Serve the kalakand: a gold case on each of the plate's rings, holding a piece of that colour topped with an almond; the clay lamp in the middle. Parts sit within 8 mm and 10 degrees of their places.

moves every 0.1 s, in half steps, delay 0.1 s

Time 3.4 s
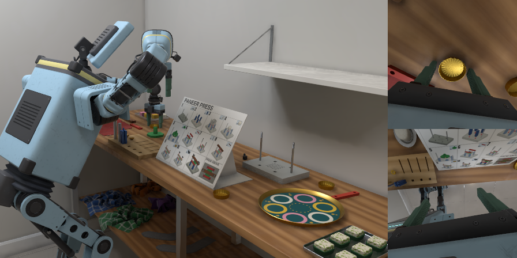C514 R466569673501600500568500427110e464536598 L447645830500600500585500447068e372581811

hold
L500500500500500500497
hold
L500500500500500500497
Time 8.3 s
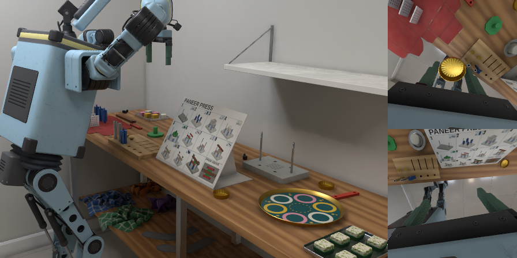C514 R467538673501600500568500427110e461502598 L392572778500600500587500450059e330543817

hold
hold
hold
B500498499
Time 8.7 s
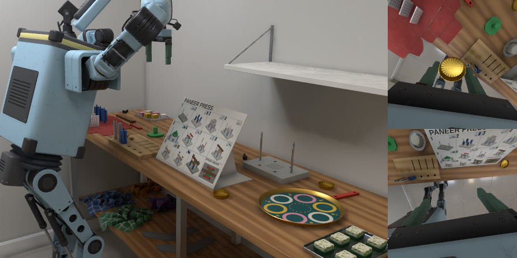C514 R467538673501600500568500427110e461501597 L392572778500600500587500450059e330542817

B501496498
B501495498
B501493497
B501492497
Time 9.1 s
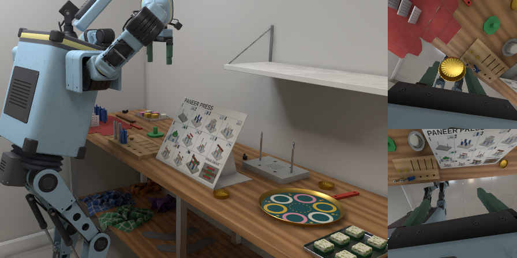C514 R468538670501600500568500426110e462501595 L395572776500600500586500449059e333542816

B501491496
B501489495
B502487494
B502486494
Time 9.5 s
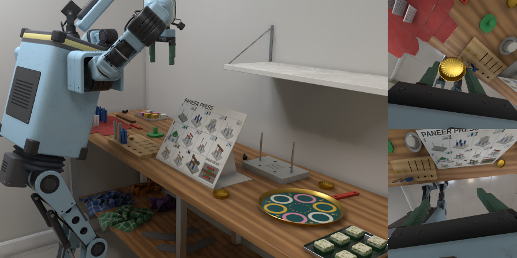C514 R471537666501600500567500425110e465501591 L399572772500600500586500448059e339542813

B502485494
B502484493
B502483492
B503482492
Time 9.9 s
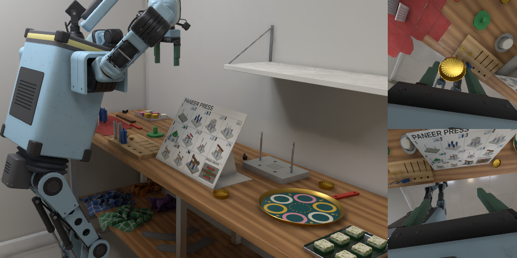C514 R477537659501600500565500424110e468501584 L407572767500600500584500447059e347542809

B503480491
B503478491
R501500498 B503477490
B503476490
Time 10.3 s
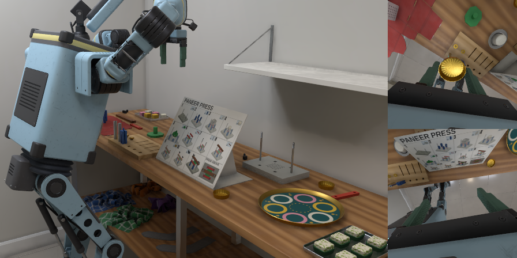C514 R485537648501600500562500422110e473501575 L418572758500600500583500444059e358542803

B503475489
B503474489
B504473488
B504472487
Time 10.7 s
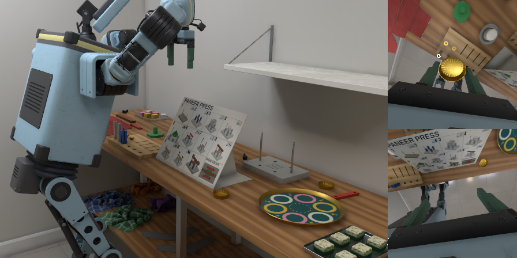C514 R491537638501600500560500420110e478502563 L428572750500600500581500441059e371542795

B504471487
B504469487
B504468486
B504468486
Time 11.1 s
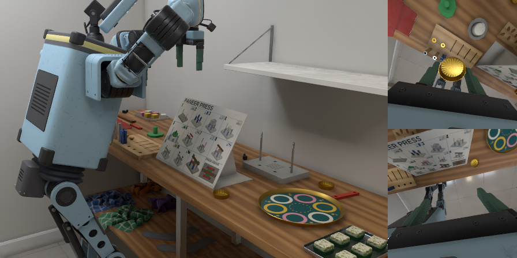C514 R500537623501600500557500418110e484502550 L442572738500600500578500438059e387542786

B504467486
B504466485
L500500500 B504465485
B505464484
